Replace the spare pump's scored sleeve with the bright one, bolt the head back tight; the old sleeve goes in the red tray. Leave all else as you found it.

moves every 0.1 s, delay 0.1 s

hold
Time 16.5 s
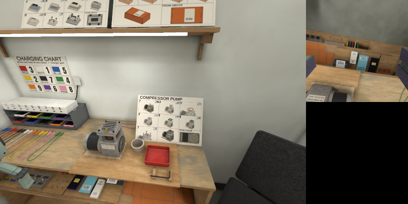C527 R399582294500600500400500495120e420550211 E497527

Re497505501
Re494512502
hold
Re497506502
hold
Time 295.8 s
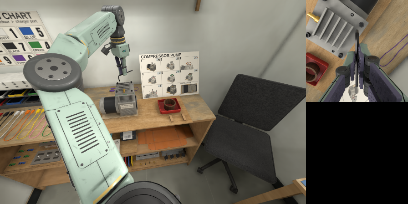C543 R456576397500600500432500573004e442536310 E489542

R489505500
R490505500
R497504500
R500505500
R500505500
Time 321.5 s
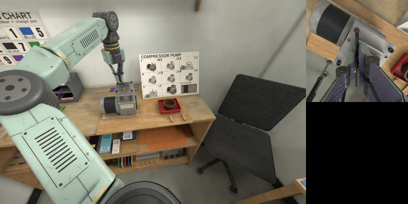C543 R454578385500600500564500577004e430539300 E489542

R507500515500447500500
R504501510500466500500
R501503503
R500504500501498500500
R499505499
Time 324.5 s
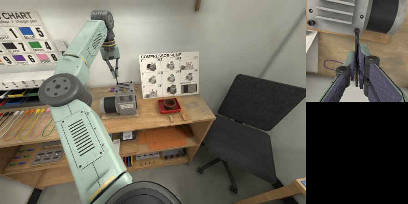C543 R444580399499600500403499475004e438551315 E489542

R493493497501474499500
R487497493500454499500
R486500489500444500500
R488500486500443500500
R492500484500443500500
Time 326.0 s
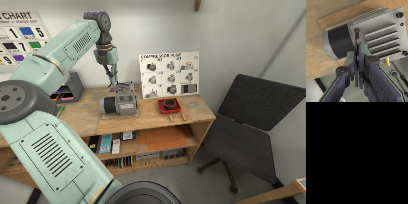C543 R448578381500600500599500513004e425544298 E489542

R517500504500442499500
R515500508500443500500
R514500512500442500500
R511500515500442500500
R508500515500446500500
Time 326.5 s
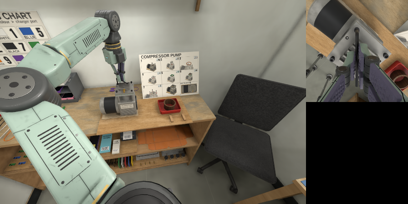C543 R455578387500600499537500593004e432538301 E489542

R504501510501466500500
R501503503501488500500
R500505500
R500506500500500500500
hold
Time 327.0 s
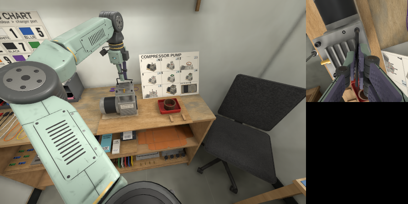C543 R456580389500600500518500598004e433538303 E489542

hold
hold
R497501493500524500500
R494501487500548500500
R490501485499558499500
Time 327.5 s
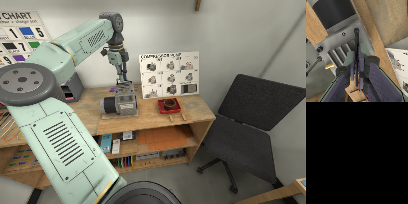C543 R454580385500600501559499581004e431539301 E489542

R487500487499559500500
R484501490499559500500
R482501494500558500500
R481501498500559500500
R481501502500558501500
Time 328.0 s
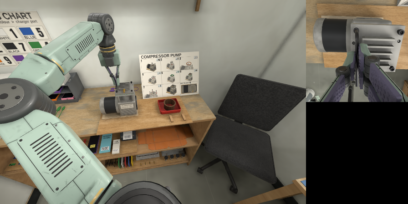C543 R446580381501600500600499496004e424545297 E489542

R483501506500558501500
R484501510500560501500
R487501513501559500500
R489501515501559500500
R493501517501558501500
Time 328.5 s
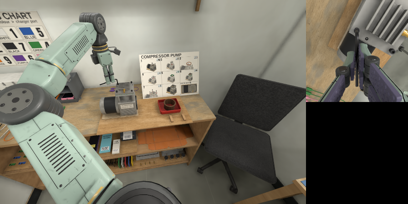C543 R438580386501600500543499410004e426550302 E489542

R497500519501558501500
R501500519501558501500
R505501518501558500500
R509501516501558500500
R511500514500554500500
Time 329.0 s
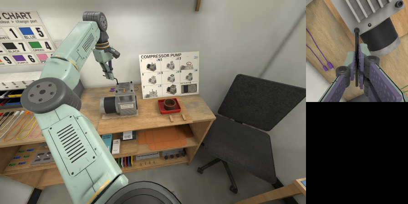C543 R439580396500600500441500419004e434551311 E489542

R507497508500531500500
R501493501501504500500
R495491492501475500500
R491490485500453500500
R492495480500443499500
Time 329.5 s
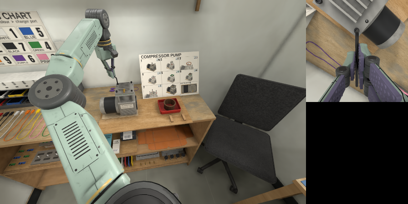C543 R438577393499600500458500409004e434549310 E489542

R495496478500441499500
R499496478500442499500
R503495478499441500500e487498482
R507495479499441499500e489497484
R511496481499441499500e492493484
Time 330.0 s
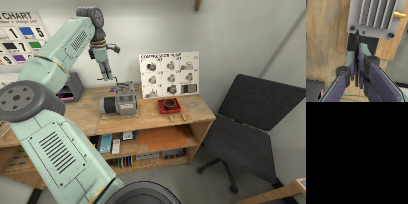C543 R439575383500600501552501415004e425547299 E489542

R514497481499442499500
R516499481500442500500
R518499483500442500500
R519499487500442499500
R519500491500441499500
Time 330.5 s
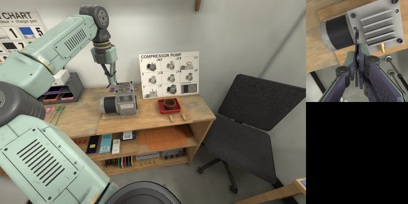C543 R449574373500600501599500517004e423541291 E489542

R518500494499442499500
R516499498499440499500
R514499502500442500500e505495504
R511500507500442500500e503506511
R507502512500442500500e505505513
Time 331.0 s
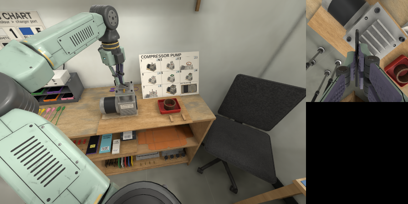C543 R456575373500600500541500591004e426536292 E489542

R503502515500442500500e509498511
R500501515500441500500e507502511
R495501514501441500500e506501509
R492502512500446500500e507496506
R494502505500466500500
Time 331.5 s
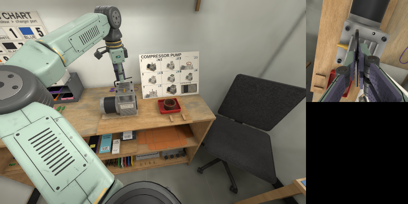C543 R455576381500600499435501576004e430536297 E489542

R499501500
R500501498501498501500
R500500499
hold
hold
R503503494
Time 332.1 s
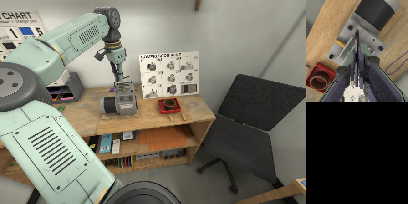C543 R455576381500600500431499573004e430535296 E489542

R505505490499500499500
R504505492
R502504497
R500505500500500500500
R500506500
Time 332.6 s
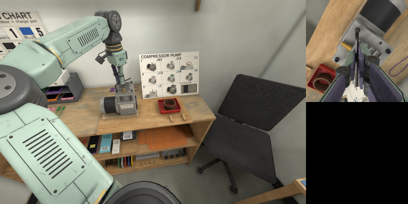C543 R456578378500600500431500573004e428535294 E489542

hold
hold
hold
R504501494500525500500
R507501487500549500500
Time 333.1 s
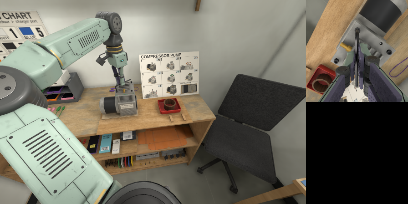C543 R457579377500600500442500582004e427536294 E489542

R506501483500559499500
R502500482499559499500
R498500481499561499500e485520493
R494501482500561500500
R490501484500560500500
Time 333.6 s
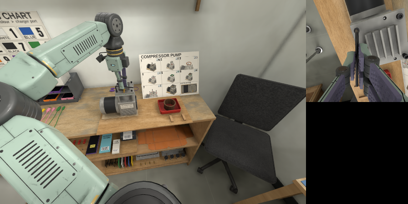C543 R458579368500600500537499593004e420545289 E489542

R487501487499560500500e491507489
R484500491499559500500e493504490
R483501494500559501500
R482501498500558501500
R482501502500558501500e497506497
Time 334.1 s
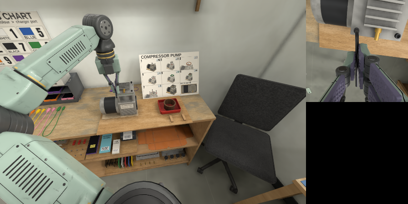C543 R450579362500600500600500507004e415551285 E489542

R483501506500558500500e500501500
R484501510500559500500e501503504
R487501513500559500500e503499505
R489501516501559501500e505497508
R494501518501558501500e507494509
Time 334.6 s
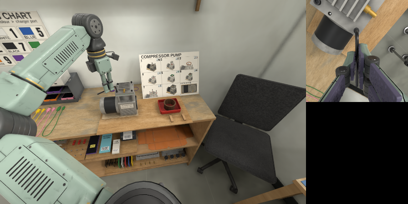C543 R442579366501600499553499415004e416551287 E489542

R497501519501559500500e509491511
R502501519501560500500e510491512
R506501519501560500500e510498515
R510501517501560500500e509502516
R513501515500561500500e510497514
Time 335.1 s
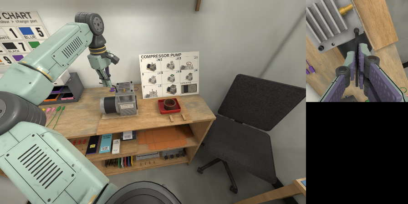C543 R442579377500600500439500421004e421548295 E489542

R516501511500559500500e509497512
R518500508500558500500
R513498504500539499500
R504494501500510499500
R494493498500480499500
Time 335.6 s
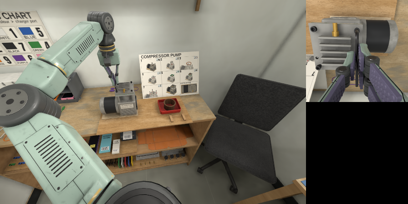C543 R448578381500600500401500484004e425548299 E489542

R488497495500457500500
R485500491500445500500
R486500488500442500500
R489500486500444500500
R492500484500443500500
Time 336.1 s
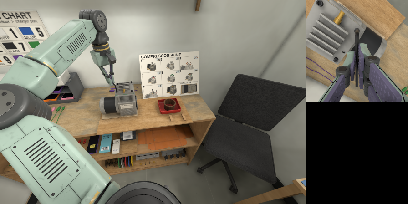C543 R441578376500600500454500411004e421544292 E489542

R497499483500443500500e494492482
R500499482500442500500
R504500483499443500500
R507500484499443499500
R510500486500444499500
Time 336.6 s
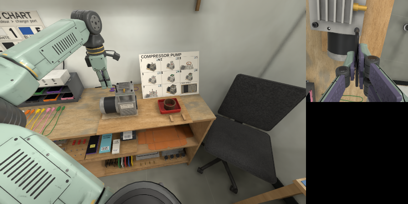C543 R442577366500600500555500417004e420538282 E489542

R513500488500445500500e499493490
R514500491500446500500e499499497
R516500495500445499500e500499500
R517499498500443499500e501502505
R518499502499443500500e502504510
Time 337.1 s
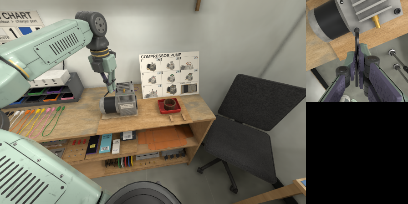C543 R450577362500600500600500504004e420536279 E489542

R517500506499443500500e503506514
R516500509500443500500e504505515
R513500511500443500500e506502514
R510500514500443500500e507501515
R507500512500457500500e505505515
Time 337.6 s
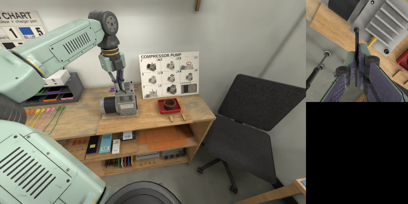C543 R457577367500600500555500584004e422537287 E489542

R503500506500480500500e501505507
R500500501501495500500e499502501
hold
R500500499500500500500
R500502500
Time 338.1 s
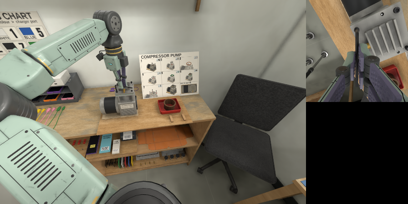C543 R458578369500600500529500596004e422539289 E489542

R500503500
R500504500
R500505500
R500505500
hold
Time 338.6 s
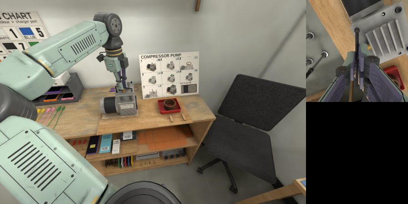C543 R458580369500600500529500596004e422540289 E489542

hold
R496501494500523500500
R492501487500547500500
R488500486500558499500
R485500489499559500500
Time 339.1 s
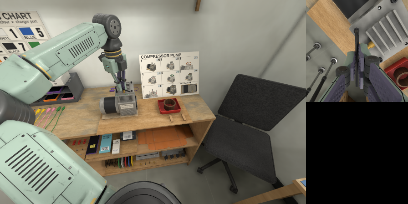C543 R456580365500600501567499574004e418544286 E489542

R484501492499558501500e492514496
R483501496500557501500e495506494
R482501500500558500500e496507497
R481501504500559500500e498501497
R483501508500558501500e501499501
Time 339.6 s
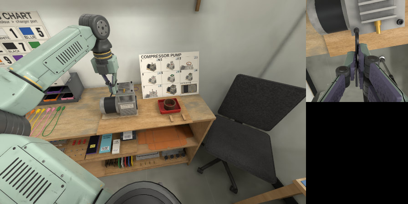C543 R446580363501600500594499465004e415549284 E489542

R485501511500558501500e503498504
R488501514500559500500e504499508
R492501516501557500500e506496509
R495501518501558500500e507497511
R499500518501557500500e507502515
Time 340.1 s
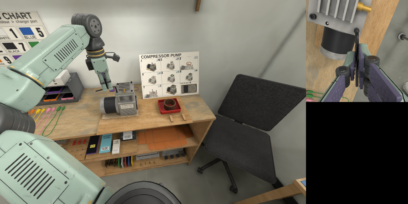C543 R441579369501600499525499403004e418547288 E489542

R503501519501559500500e508501516
R507501518501559500500e510497514
R511500515501558500500e509499514
R514500513501558500500
R516501510500558500500
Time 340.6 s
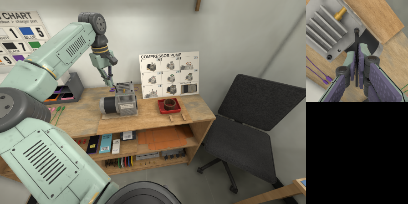C543 R443580378500600500426500432004e422548296 E489542

R516500507500554500500
R510497503500530499500
R502494500500504499500
R493494497500475499500
R486497494500453500500
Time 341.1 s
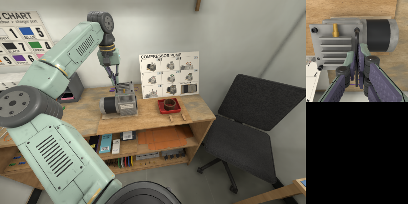C543 R447578380500600500405500470004e424549299 E489542

R484500491500445500500
R487500488500443500500
R490499485500442500500
R493499483500442500500
R497500483500444500500
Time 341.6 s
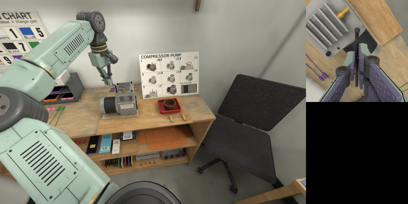C543 R441578373500600500479500402004e420545290 E489542

R501500482499443500500
R505500483499443500500e497491483
R508500484500443500500e499488484
R511500486500444499500
R514499488500443499500e503484488
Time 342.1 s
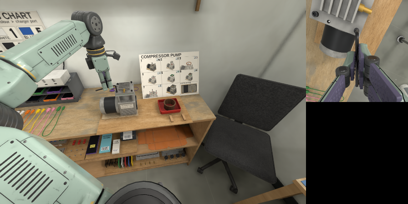C543 R443578365500600500567500426004e419537280 E489542

R515499492500443500500e502493495
R516500496500445500500e501499500
R517500500500444499500e501503506
R518500503499443499500e501506511
R517500506499444500500e502508515
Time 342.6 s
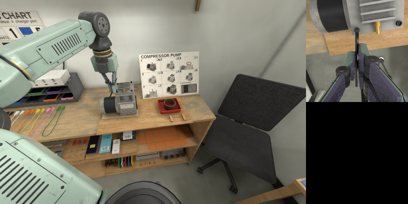C543 R451578363500600500598500521004e420537281 E489542

R515500510500443500500e505503514
R512500513500443500500e506503515
R509500514500445500500e507502515
R505502510500464500500e505500509
R502503504
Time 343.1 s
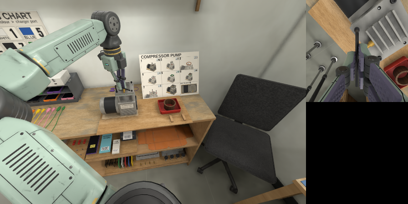C543 R458578369500600500534500594004e423538288 E489542

R501504500
R500505499500500500500
R500504500
hold
hold
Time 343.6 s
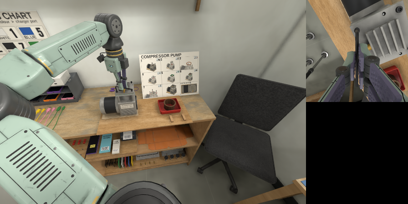C543 R458580369500600500529500596004e423538288 E489542

R497501493500524500500
R493501487500548500500
R488500486500557499500
R486500489499557499500
R484500493500558500500
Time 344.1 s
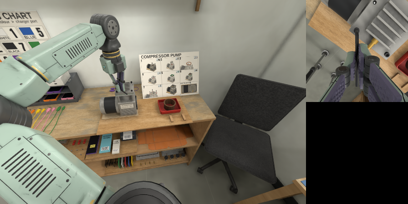C543 R455580364501600500582499558004e417545285 E489542

R482501496500558501500e494508495
R482501500500558501500e496505496
R482501504500558500500e498505499
R483501508500558500500e500502501
R485501511501558501500e502499504
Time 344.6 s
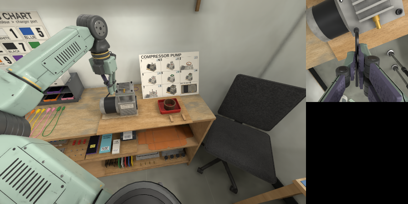C543 R445580364501600499584499446004e415549284 E489542

R488501514501558501500e505494506
R491501516501557500500e505499509
R495501518501559500500e508495513
R499500519501558501500e509496514
R503500518501557501500
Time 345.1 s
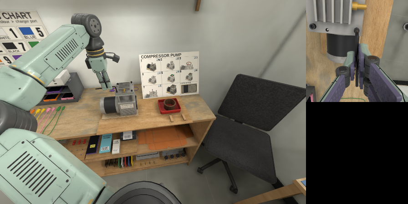C543 R440580372500600499492499400004e419547290 E489542

R507501517501558500500
R511501515501558500500e509498514
R514501513501558500500e509496512
R516501510500557500500
R516500507500554499500
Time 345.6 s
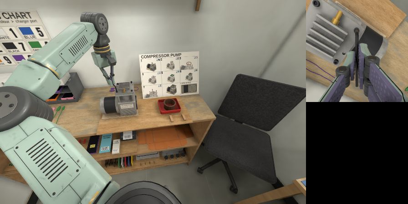C543 R445580380500600500413500451004e423548298 E489542

R510497503500530499500
R502494500500504500500
R493493497500475500500
R486497494500454500500
R484500491500444500500
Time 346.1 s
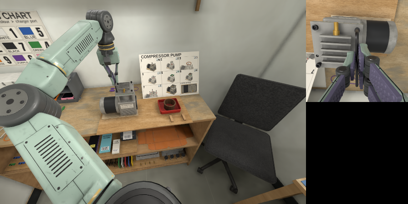C543 R446578380500600500408500462004e423547297 E489542

R487500488500442500500
R490500485500442500500
R493500483500443500500
R497500482500443500500
R501499482500443499500e494491480
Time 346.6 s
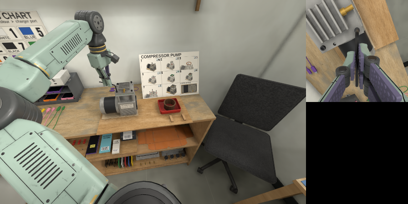C543 R440578371500600500499500400004e420542287 E489542

R505499483500442499500
R508500484499442499500
R511500486499444500500
R513500489500445500500e501491491
R515499492500445500500e500498496
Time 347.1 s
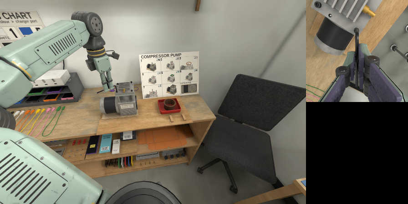C543 R445578364500600500587500450004e419536279 E489542

R516500495500446499500e500501501
R517500499499445499500e500504507
R517500503499444500500e503500509
R517500506500442500500e505501512
R515500509500443500500e505503513
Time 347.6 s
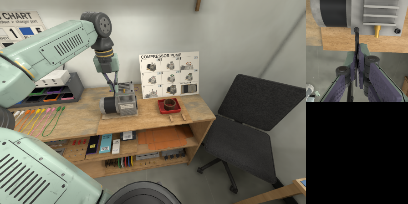C543 R454578364500600500587500549004e420536282 E489542

R512500512500443500500e505507517
R510500514500445500500e508500515
R507501511500462500500e507496509
R502502504500485500500
R500505500
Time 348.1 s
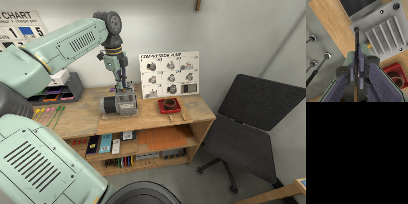C543 R458578369500600500529500596004e423536288 E489542

R500506500501500500500
R500504500
hold
hold
R496501494499523500500
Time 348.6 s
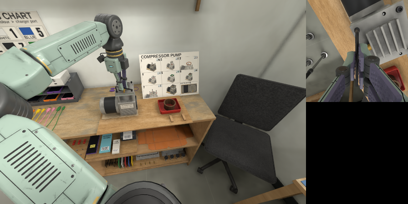C543 R458580369500600501529499596004e423537287 E489542

R492500488499547500500
R488500486500558499500
R485500488500559500500
R483501492500559500500
R483501496500557501500
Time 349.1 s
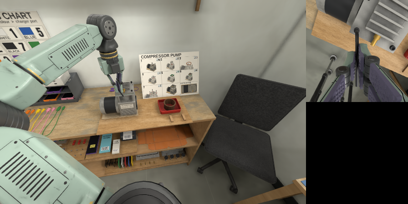C543 R452580363501600500596499529004e416546284 E489542

R482501500500557501500e495510498
R482501504500557501500e498503499
R484501508500556500500e500502502
R486501511500556500500e502500503
R488501514501558501500e505493505
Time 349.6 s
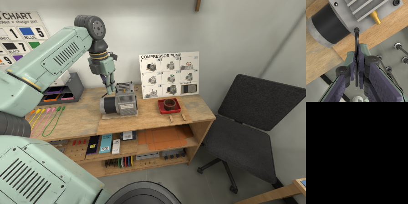C543 R444580364501600499579499439004e415549285 E489542

R491501516501559501500e506494508
R495501518501558500500e506502514
R498501519501559500500e508499515
R503501519501559500500e510497515
R507500518501558500500
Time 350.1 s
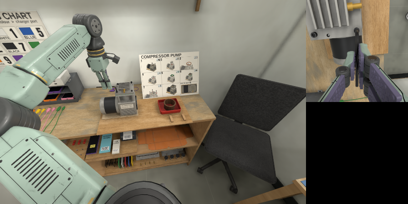C543 R440580374501600499473500404004e420547291 E489542

R510500516501558500500
R513501514501559500500e508499512
R516501510501557500500e508495509
R517500507500555500500
R511497504500533500500
